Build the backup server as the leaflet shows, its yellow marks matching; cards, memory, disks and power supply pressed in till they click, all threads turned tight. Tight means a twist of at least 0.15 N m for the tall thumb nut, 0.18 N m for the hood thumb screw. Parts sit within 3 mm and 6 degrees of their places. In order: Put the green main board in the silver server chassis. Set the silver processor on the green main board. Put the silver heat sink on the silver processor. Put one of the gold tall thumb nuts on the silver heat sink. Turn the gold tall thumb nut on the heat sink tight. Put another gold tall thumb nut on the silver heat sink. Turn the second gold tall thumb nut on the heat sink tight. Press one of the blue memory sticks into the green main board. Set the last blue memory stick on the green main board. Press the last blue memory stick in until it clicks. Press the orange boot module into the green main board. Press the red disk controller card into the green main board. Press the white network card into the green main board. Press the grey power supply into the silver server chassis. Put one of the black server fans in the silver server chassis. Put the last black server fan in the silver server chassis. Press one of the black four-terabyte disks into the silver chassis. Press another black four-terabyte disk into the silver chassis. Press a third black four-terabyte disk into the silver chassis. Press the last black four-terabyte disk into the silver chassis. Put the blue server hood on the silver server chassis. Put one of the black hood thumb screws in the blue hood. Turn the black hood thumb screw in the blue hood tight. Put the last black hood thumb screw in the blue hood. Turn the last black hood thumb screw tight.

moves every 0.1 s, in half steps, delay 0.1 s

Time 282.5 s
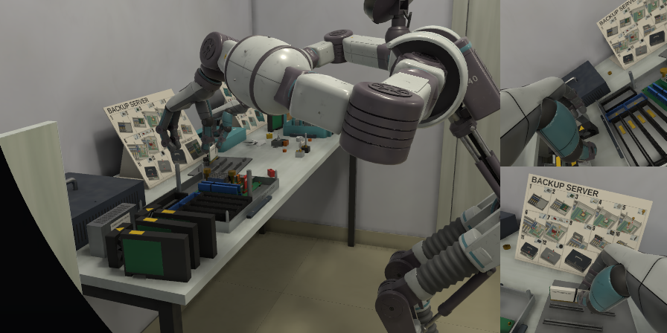C516 R466606696481594470412497547000t521549652i525569654m508555580e587532772 L460573560500600500592500460063t522483653i530401654m506400654e551541458

R526430448500502500500e492464490
R534446422501504503500e479468485
R546480404500506500500e461484476
R547492399500506500500e451488469
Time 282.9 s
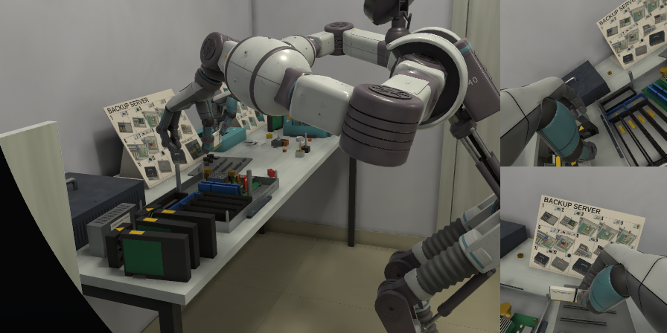C516 R472593684479593471413496549000t521549652i525569654m508556579e586524771 L460573560500600500592500460063t522483653i530401654m506400654e551542458

R548502398501506498500e442490464
R548504398501506498500e435496457
R548508398500506500500e433494453
R548510398500504500500
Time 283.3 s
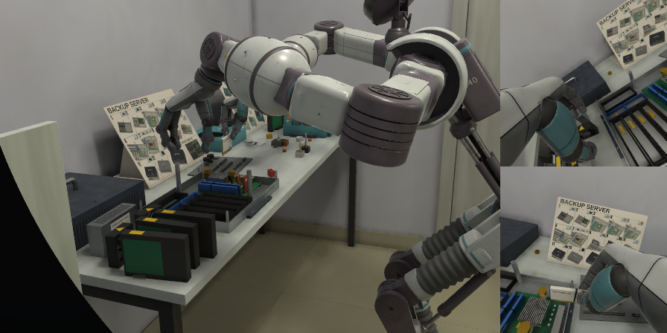C516 R482593663478593472415496553000t521549652i525569654m508556579e575522764 L460573560500600500592500460063t522483653i530401654m506400654e551542458

R548516400500504500500
R546528404500506500500e423512435
R534544427e433520441 Le500500500
R518562460e458538465
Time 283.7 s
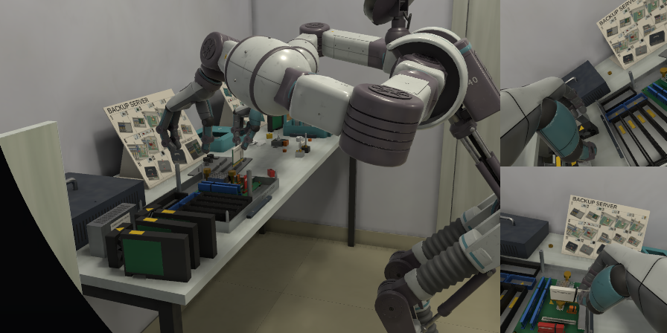C516 R491597642476593473418495556000t521549652i525569654m508556579e560523752 L460574560500600500592500460063t522483653i530401654m506400654e551541458

R506566487501500498500e477542483
R503556499e488532493
R500532500
R500512500
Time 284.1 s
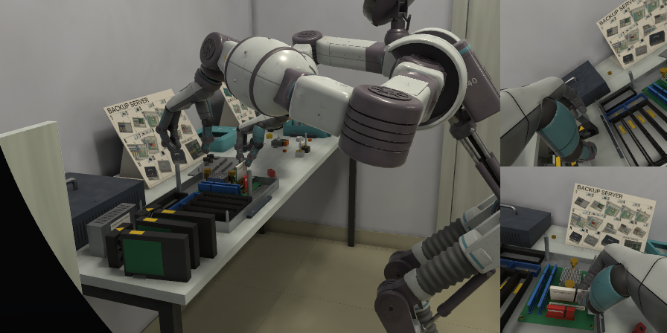C516 R493609639477594473418496557000t521549652i525569654m508556579e553531747 L460573560500600500592500460063t522483653i530401654m506400654e551542458

hold
hold
hold
R501504503498502499500
R501510503498506496500
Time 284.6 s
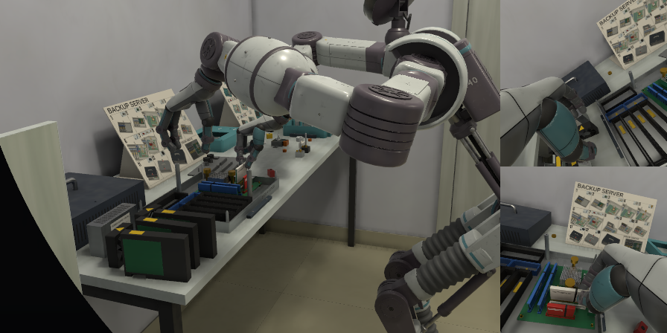C516 R493610639477593473418495557000t521549652i525569654m508556579e553532747 L460574560500600500592500460063t522483653i530401654m506400654e551541458

R499514502
R498514499499502497500t506531486
R500516500
R500514500
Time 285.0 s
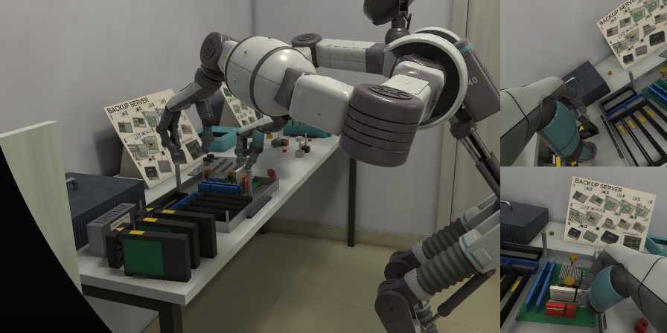C516 R493612640478594473419498559000t521549652i525569654m508556579e552534747 L460574560500600500592500460063t522483653i530401654m506400654e551542458

R500508500
hold
hold
R500508500
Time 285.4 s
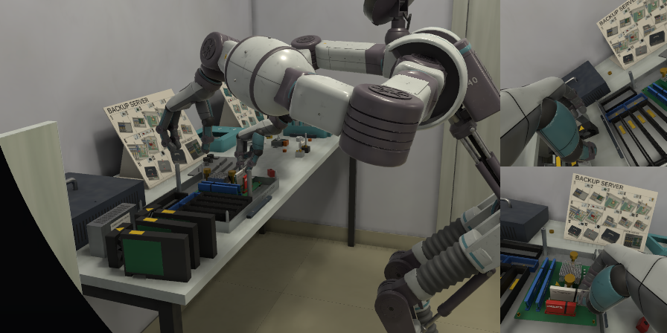C516 R493614639478594473419498559000t522549652i525569654m508556579e552535747 L460573560500600500592500460063t522483653i530401654m506400654e551541458

R500514500
R500518500e499508502
R500522500e496506495
R500522500
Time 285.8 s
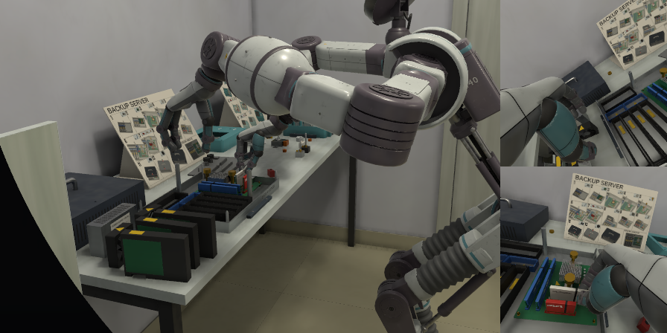C516 R493615640477593473419498559000t522549652i525569654m508556579e552536747 L460573560500600500592500460063t522483653i530401654m506400654e551541458

Rt504531486
R500516500
R500510500
R498504499
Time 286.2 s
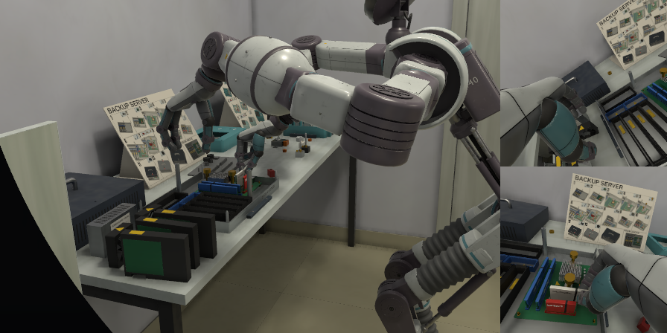C516 R493615639477593473419498559000t522549652i525569654m508556579e552536747 L460573560500600500592500460063t522483653i530401654m506400654e551541458

R500500500
R500500500
R500500500
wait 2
Rt502516494i503483494
Rt501500500i500499500
Rt500499500i500501500
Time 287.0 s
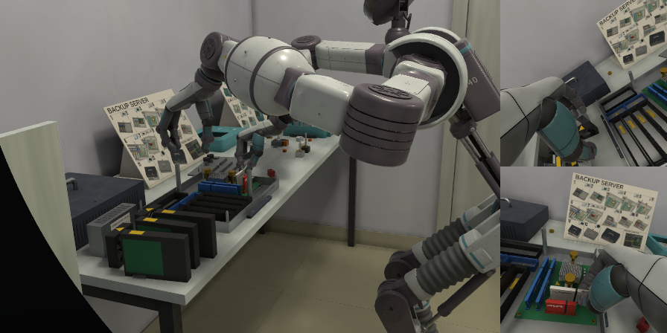C516 R493615639478594473419498559000t521549652i526569655m508556579e552535747 L460573560500600500592500460063t522483653i530401654m506400654e551541458

hold
Rt500500499i500500499
Rt500500499i500501500
Rt500498500i499502500
Rt500498500i499502500
R500494500
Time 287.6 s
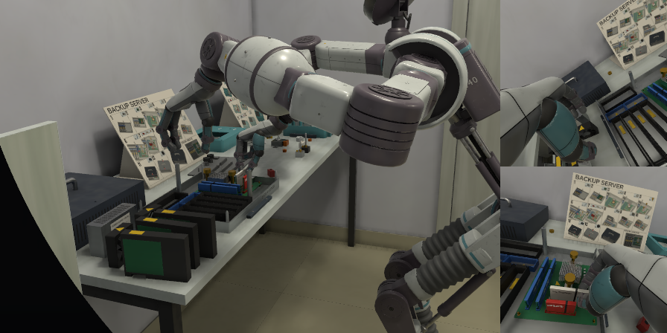C516 R493615639478594473419498559000t521546652i525572655m508555579e552535747 L460573560500600500592500460063t522483653i530401654m506400654e551541458

R500482500i500500499
R500470500i500499500e503478502
R500464500t500499500m500500501e505474503
R500464500t500498501i500501501m500500502e505474503
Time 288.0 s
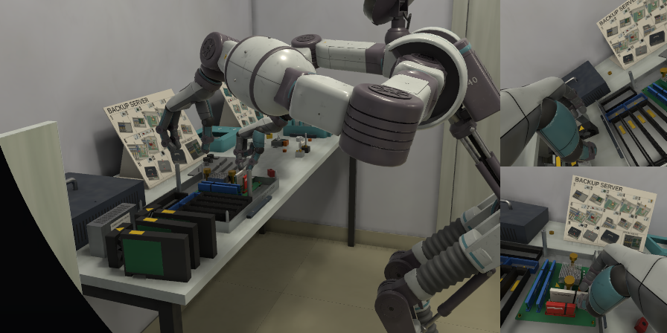C516 R493612639478594473419498559000t521545652i524573654m508555579e553533747 L460574560500600500592500460063t522483653i530401654m506400654e551541458

R500468500m500499509e503476499
R500478500t500498501m500499506
Ri499501500m500497506
Rm500498505
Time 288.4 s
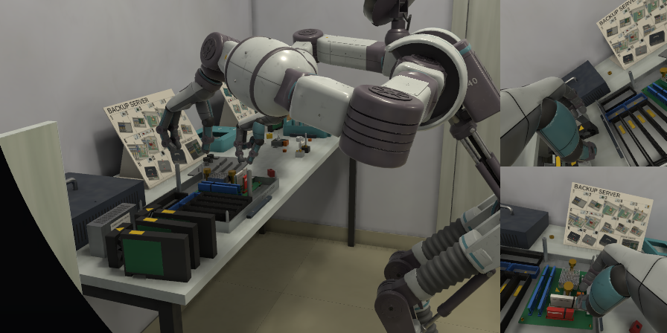C516 R493605639478594473419498559001t521542653i524573655m508554586e553529747 L460574560500600500592500460063t522483653i530401654m506400654e551542458

hold
hold
R507496519m500501502 L483510494t500501500i500499500m500499500
R517488541501498498500 L464520487
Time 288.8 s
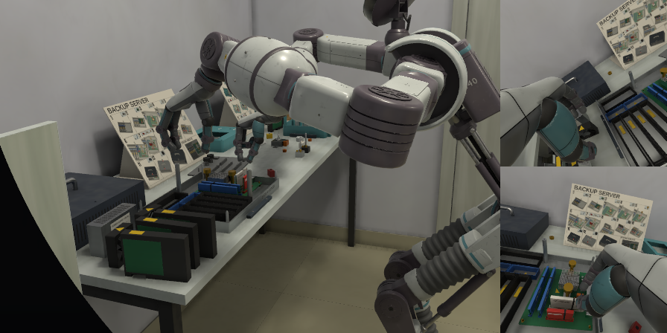C516 R493605640478594473419498559001t521542653i524574655m509552590e553529747 L460573560500600500592500460063t522483653i530401654m506400654e551542458

R527480566504496498500m500501502e562476555 L442532480500498500500
R537476584505496496500m500501502e579468566 L427538473
R541472597508496495500m500501501e597468575 L416544469500498500500
R544474599506496494500e609478575 L411552465500496500500
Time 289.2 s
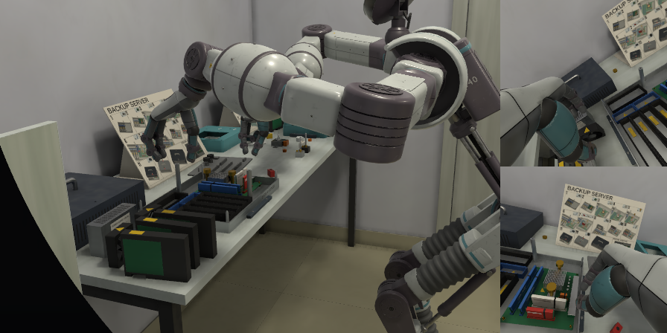C516 R498601652480595475418498557002t521542653i524574655m509553592e565525757 L449579556500600500592500461064t521484653i530400654m506400654e548540459

R542470599506496494500e615478569 L405550467
R543474600506494494500e622482562 L408552466
R541470601508494495500e627484558 L407546468501498503500
R543470600508496495500e630492553 L410548467
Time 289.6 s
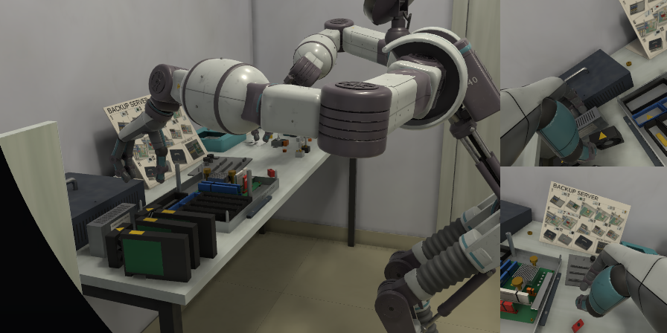C516 R507596673484596478416498554002t521542653i524574655m509554593e589520772 L430590549501600500593499462064t521484653i530400654m506400654e540540463

R542470602508496495500e632500545 L419544471499496502500
R542472602506494494500e634504534 L430538475
R543472600506494494500e634508527 L453534485
R543470600508496495500e628518521 L475530491
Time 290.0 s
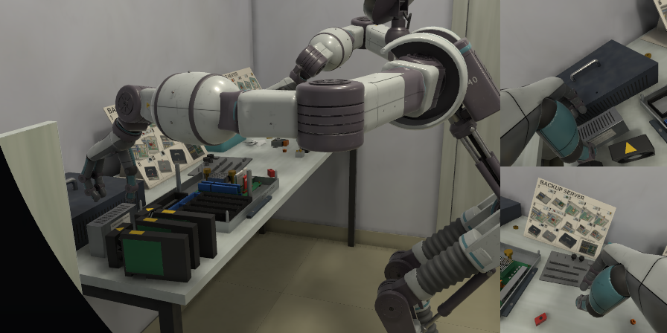C516 R516590694488598483414498551002t521542653i524574655m509554593e617520781 L413599543502600500593498464064t521484653i530400654m506400654e531539469

R543470600508496495500e624524514 L490516496
R543472600508496495500e622524508
R543474600506496494500 L502502501
R543472600506496494500
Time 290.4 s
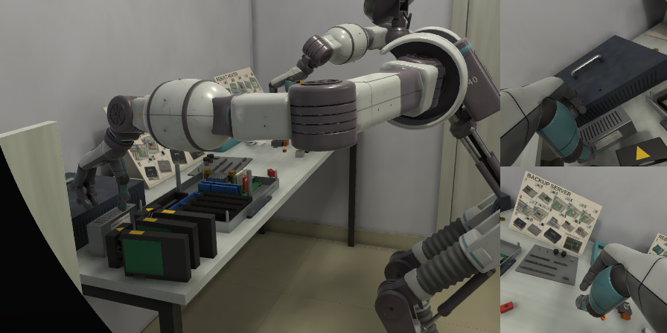C516 R526584715491599487412498548002t521542653i524574655m509554593e644524784 L410603542501600500593499464064t521484653i530400654m506400654e530539470

R542472602508494495500
R542472602508494495500
R542472602508496495500
R543470600508496495500
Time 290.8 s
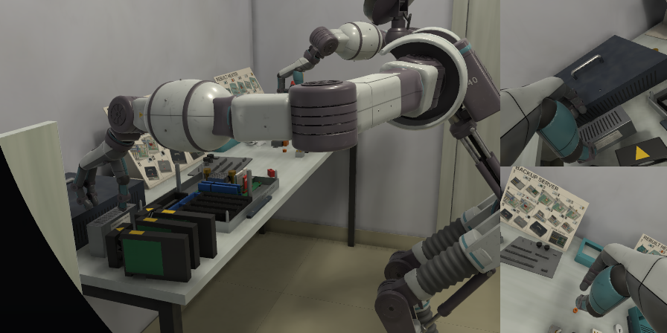C516 R535578736495600492410499544002t521542653i524574655m509554593e665533782 L410603542501600500593499464064t521484653i530400654m506400654e530539470

R542474599508496495500
R542478599506496494500
R539486593506496494500
R533496580506496494500
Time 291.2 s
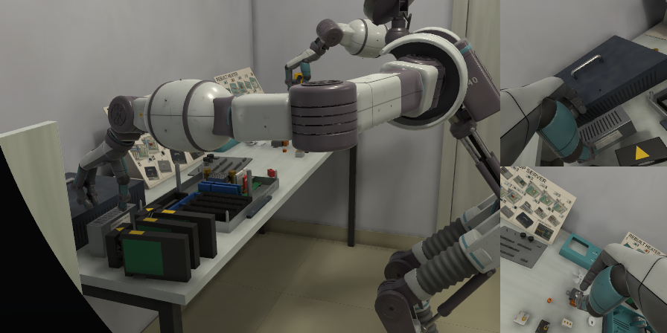C516 R544572757498600496409500541002t521542653i524574655m509554593e679540779 L410603542501600500593499464064t521484653i530400654m506400654e530539470

R523512554
R513522532504498498500
R506516513
R501506503
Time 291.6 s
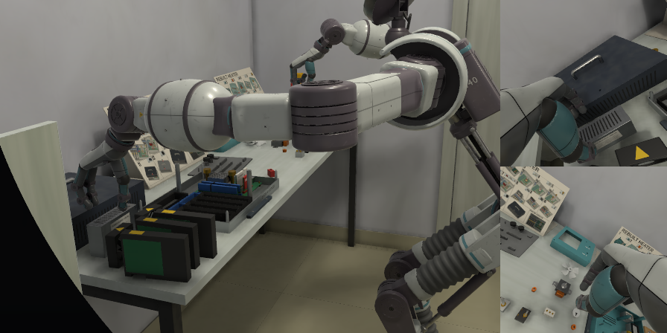C516 R550574770501600499408501539002t521542653i524574655m509554593e686543776 L410603542501600500593499464064t521484653i530400654m506400654e530539470

hold
hold
L498512499
L498526499
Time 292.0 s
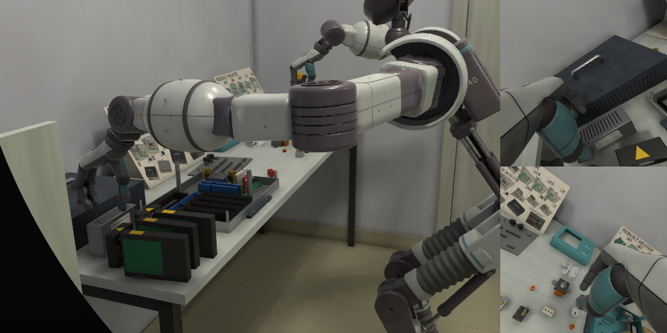C516 R550575770501600499408501539002t521542653i524574655m509554593e686543776 L410603542501600500593499464064t521484653i530400654m506400654e530539470

L499536497
L499536497
L500532500
L500526500
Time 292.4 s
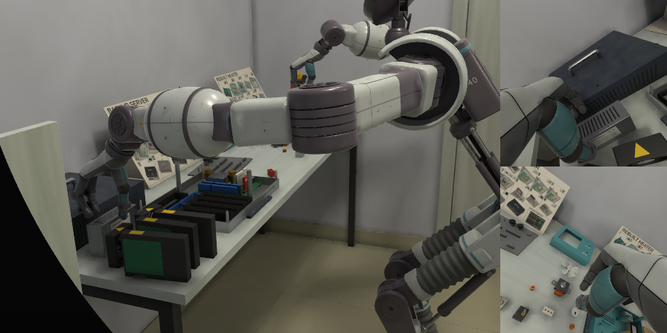C516 R550575770501600499408501539002t521542653i524574655m509554593e686543776 L410609542501600500593499464064t521484653i530400654m506400654e529540470

L500514500
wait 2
Lt500498500i500502500m500501500
Lt500495500i500505500m500505500
Lt500495500
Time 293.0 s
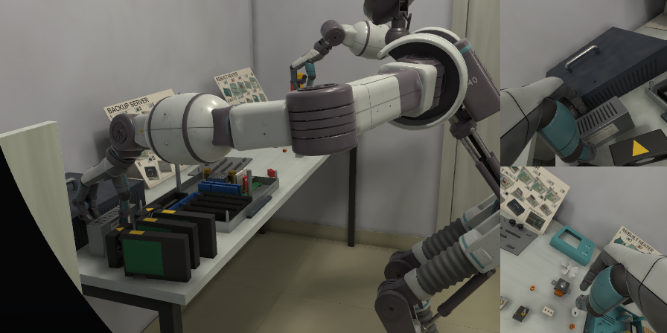C516 R550575770501600499408501539002t521542653i524574655m509554593e686543776 L410613542501600500593499464064t521484653i530400654m506400654e529541471

Lt500495500i500505500m500505500
Lt500496500i500505500m500504500
Li500505500m500504500
Lt500497500i500505500m500504500
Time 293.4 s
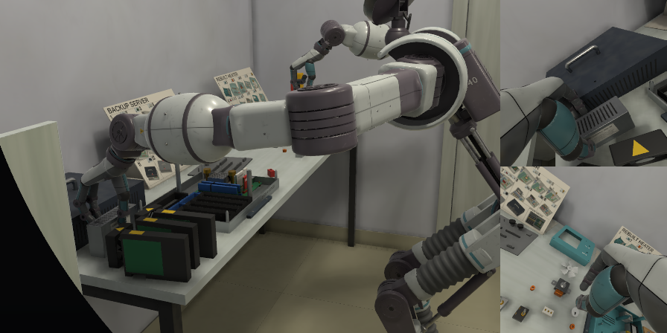C516 R550575770501600499408501539002t521542653i524574655m509554593e686543776 L410613542501600500593499464052t522478653i530406654m506406654e529541471

Lt500496500i500505500m500504500
Li500504500m500504500
Lt500496500i500504500m500504500
Lt500496500i500504500m500504500
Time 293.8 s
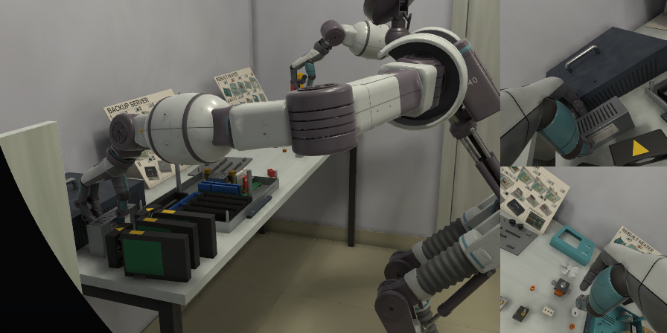C516 R550575770501600499408501539002t521542653i524574655m509554593e686543776 L410613542501600500593499464042t522474653i530413654m506411654e529541471

Lt500501500i500499500m500504500
Lt499500500i500501500m500499500
Lt501487498i500508498m500503499
Lt502473494i499517496m500507498
Lt503464489i499523493m500511496
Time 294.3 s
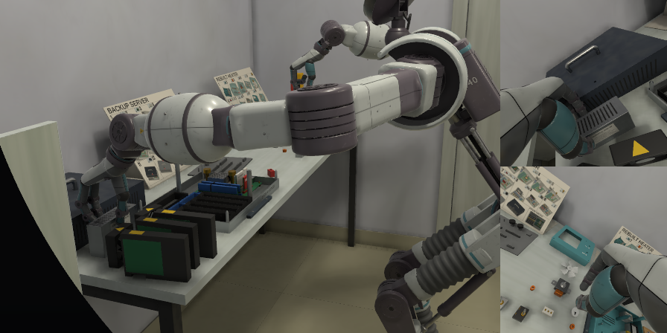C516 R550575770501600499408501539002t521542653i524574655m509554593e686543776 L410613542501600500593499464039t522473653i530414655m506413654e529541471

Lt503466489
Lt503465489i500524493m501512496
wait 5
L500480500
L500458500
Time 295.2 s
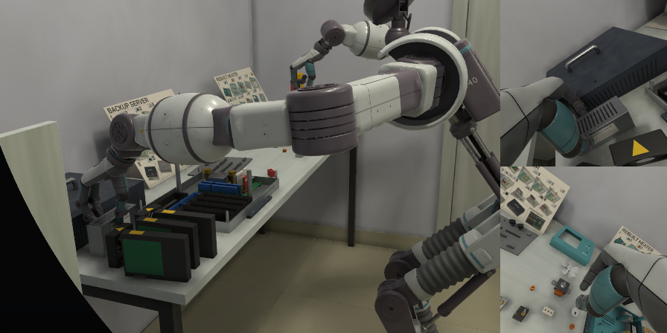C516 R550575770501600499408501539002t521542653i524574655m509554593e686543776 L410613542501600500594499465036t522471653i531415655m506415654e529541471

L500426500
L502398504e502482497
L508388517e500478500
L515396536e493480503
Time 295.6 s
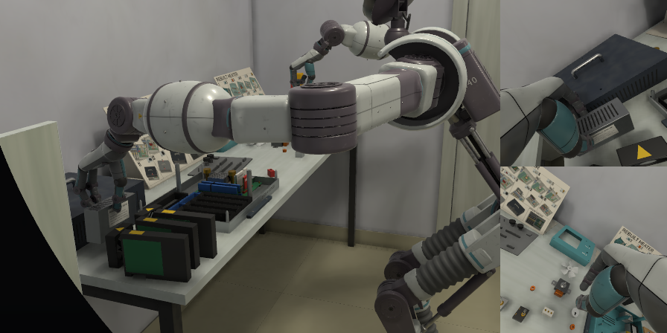C516 R549575770501600499408501539002t521542653i524574655m509554593e686543776 L410601542501600499593499464036t521471653i531415655m506414654e530539470

L526424561e492486509
L535450583501502498500e483486515
L542476599e478488517
L542490602500502500500t505465489e474492519
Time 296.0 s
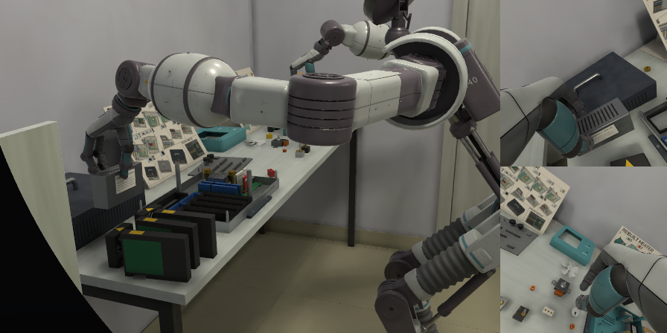C516 R550575770501600499408501539002t521542653i524574655m509554593e686543776 L415585553500600500593499464036t521471653i531415655m506414654e528536471

L542500602e472492522
L542502602501502498500e471488524
L543504600503504499500e465492530
R502500501 L543506600e463494533
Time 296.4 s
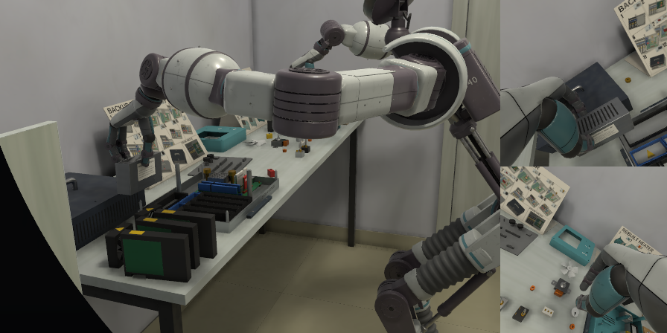C516 R550575770501600499408501539002t521542653i524574655m509554593e686543776 L423585574500600499593499463036t522471653i531415655m506415654e522534476

L543518598e461496537
L537532587501502498500e463494536
L524554555e473502524
L511562524
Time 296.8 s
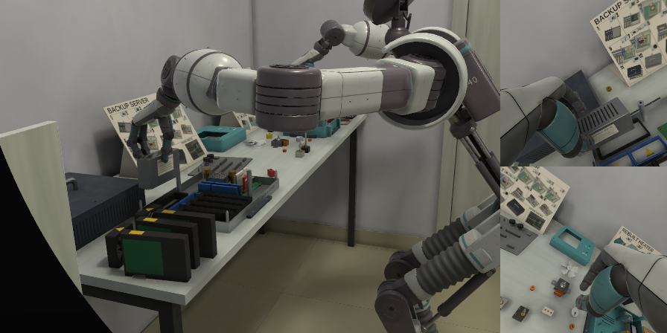C516 R550575771501600499408501539002t521542653i524574655m509554593e686543776 L432590594501600500592499461036t522471653i531415655m506415654e515533483

L503556502
L501538498
L501516498
L502502501
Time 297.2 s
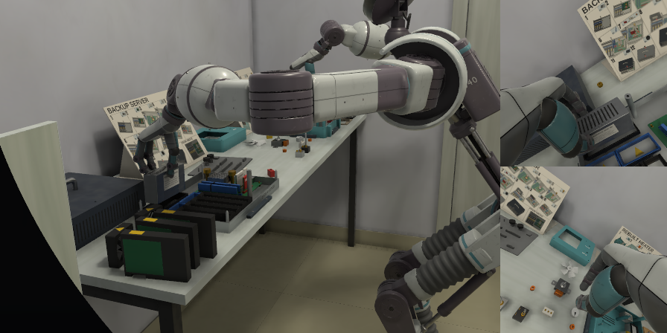C516 R549575770501600499408501539002t521542653i524574655m509554593e686543776 L434602597501600500592499461036t522471653i531415655m506415654e513536485

hold
hold
L501500498503498499500
L499506497503496499500
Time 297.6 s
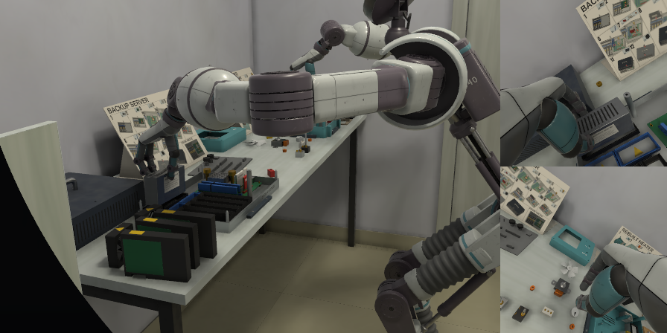C516 R550575771501600499408501539002t521542653i524574655m509554593e686543776 L434603597501600500592499461036t522471653i531415655m506415654e513536485

L501510498501496498500
L500510500501498498500
L500508500
L501508498
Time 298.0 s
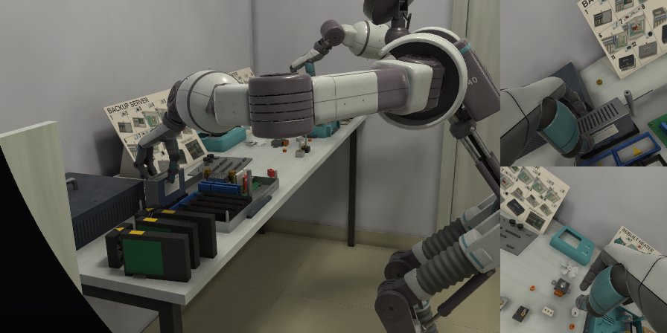C516 R550575770501600499408501539002t521542653i524574655m509554593e686543776 L434605597502600501593498463036t522471653i531415655m506415654e513537485

L503508499
L500510500
hold
L499506497
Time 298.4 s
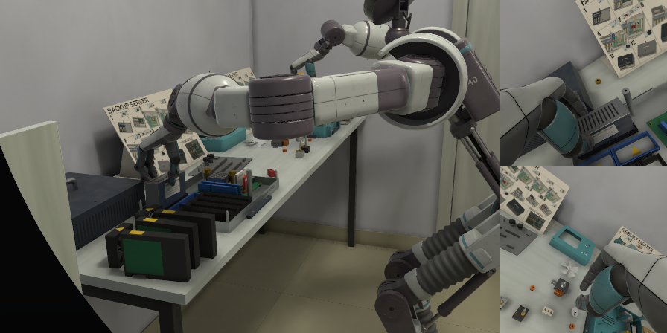C516 R550575771501600499408501539002t521542653i524574655m509554593e686543776 L434607597502600501593499463036t522471653i531416655m507415654e512538485

hold
hold
L499494494m500510497
L499486497
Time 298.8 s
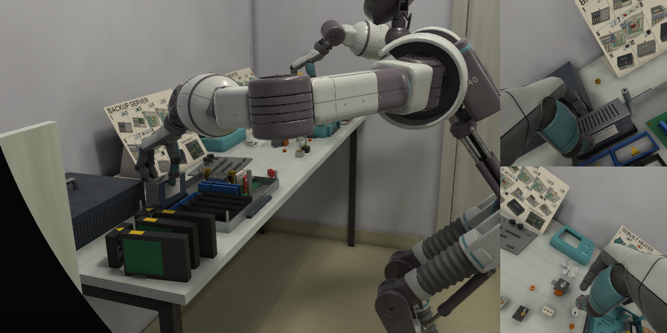C516 R550575771501600499408501539002t521542653i524574655m509554593e686543776 L434607598501600501593499463036t522471653i531416655m507415653e512538485

L501490498
L502496501
L502504501
L502508501
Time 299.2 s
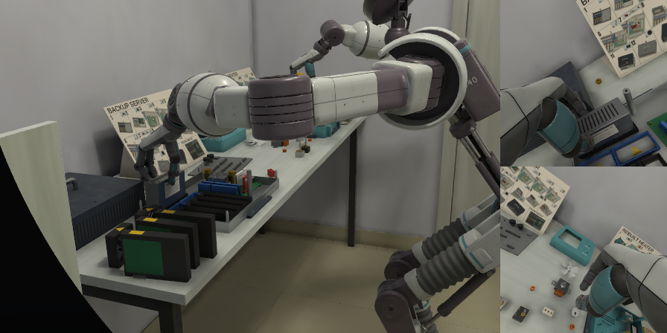C516 R549575770501600499408501539002t521542653i524574655m509554593e686543776 L434607597502600501593499463036t522471653i531416655m506415654e513538485

L501508498
hold
hold
L499494497
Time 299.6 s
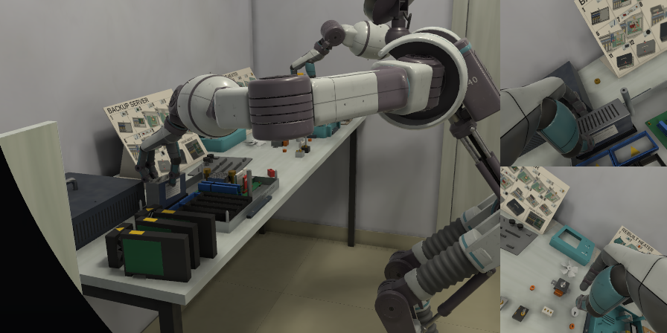C516 R550575771501600499408501539002t521542653i524574655m509554593e686543776 L434608598501600501593499463036t522471653i531416655m506415653e512538485

L499486497
L500490500e500490500
L502494501
L502502501
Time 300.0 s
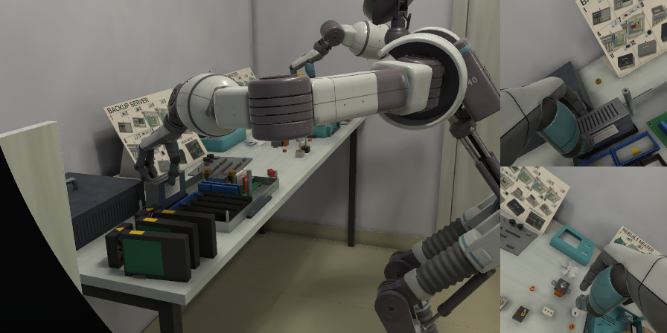C516 R549575770501600499408501539002t521542653i524574655m509554593e686543776 L434607597502600501593499463036t522471653i531416655m506415654e513537485

L502506501
Lt505465488
L499502497
hold
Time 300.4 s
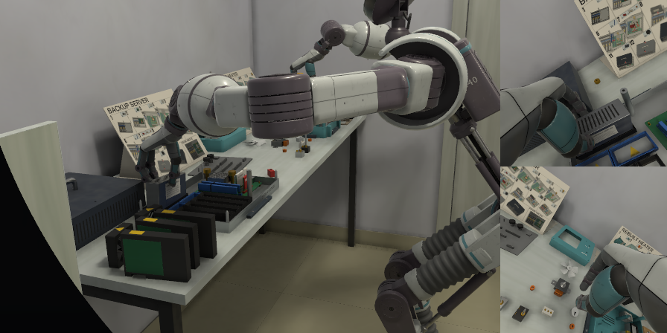C516 R550575771501600499408501539002t521542653i524574655m509554593e686543776 L434608598501600501593499463036t522471653i531416655m506415653e512537486

L499500497
hold
L502496501
L502504501
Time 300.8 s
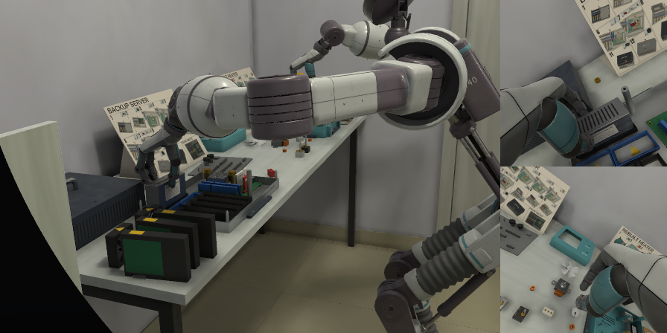C516 R549575770501600499408501539002t521542653i524574655m509554593e686543776 L434609597502600501593499463036t522471653i531415655m506414654e512538485

L502514501
L501516498
L501514498
L503514502
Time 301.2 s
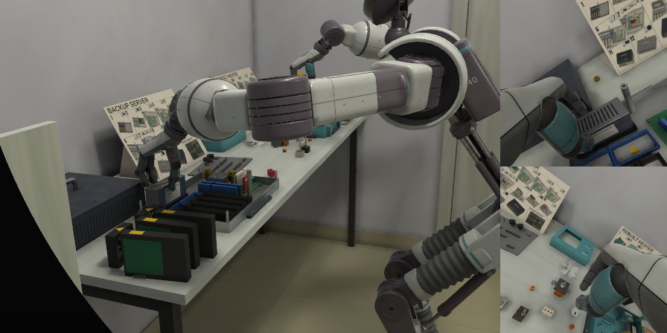C516 R550575770501600499408501539002t521542653i524574655m509554593e686543776 L434611597502600501593499463036t521471653i531415655m506414654e512538485

L502518504
L502524504
L502528504t507465489m500511497
L503528502t504465489
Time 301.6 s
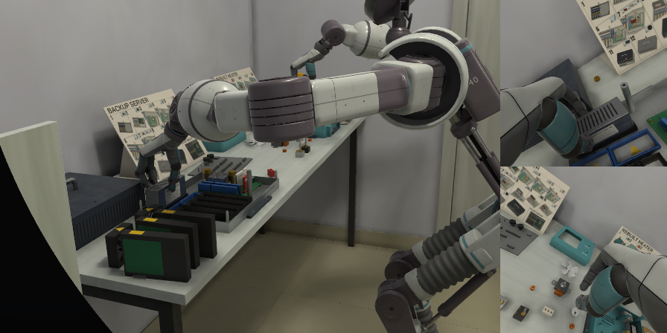C516 R550574770501600499408501539002t521542653i524574655m509554593e686543776 L434612597501600501593500463036t521471653i531416655m506415654e512539485

hold
L502518504
L502510504
L502502504
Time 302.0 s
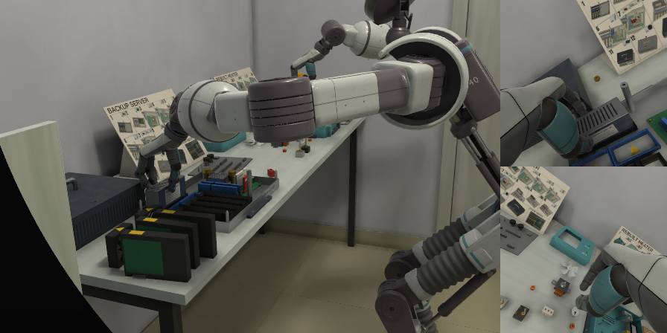C516 R550574770501600499408501539002t521542653i524574655m509554593e686543776 L434612597501600501593500463036t520471653i530416655m506414654e512539485

L502496504
L502494504
hold
hold
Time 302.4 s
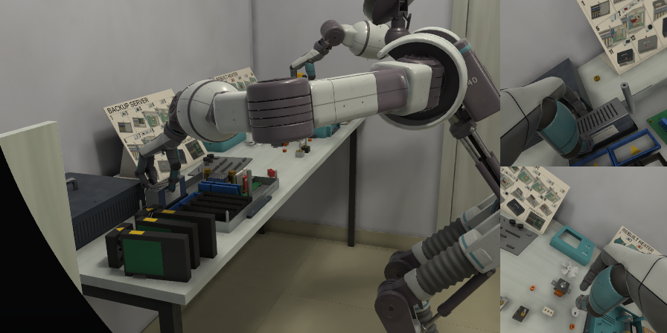C516 R550575770501600499408501539002t521542653i524574655m509554593e686543776 L434612597502600501593499463036t521471653i530416655m506415654e512539485

L502494501500500500500
hold
hold
hold
L502494501
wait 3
L502498501500500500500t502475494i499516496m500508498
Lt501493499i500505499m500502499
Lt500501500i500499500m500499500
hold
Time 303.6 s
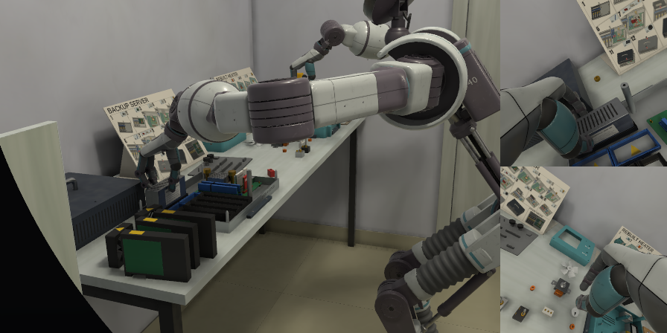C516 R550575770501600499408501539002t521542653i524574655m509554593e686543776 L434611597501600501593500463037t521472653i530415655m506414654e512539485

Li500499500m500499500
L501500498t501500500
Lt500503500i500497500m500497500
Lt501506500i500493500m500493500
Li500492500m500492500
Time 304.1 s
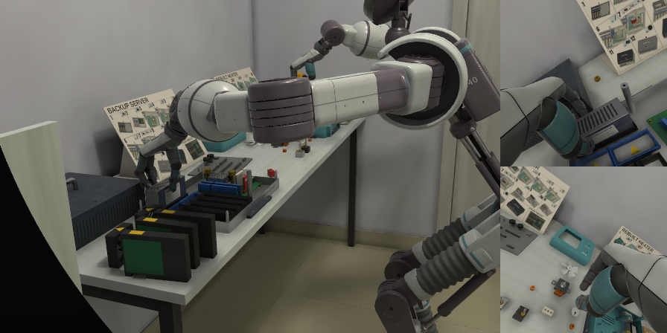C516 R550575770501600499408501539002t521542653i524574655m509554593e686543776 L434611597501600501593499463042t521474653i531412655m506412655e512539485

Li499495500m500496500
Lt500501500
Lt500499500
L500498500t500499500
L501488503
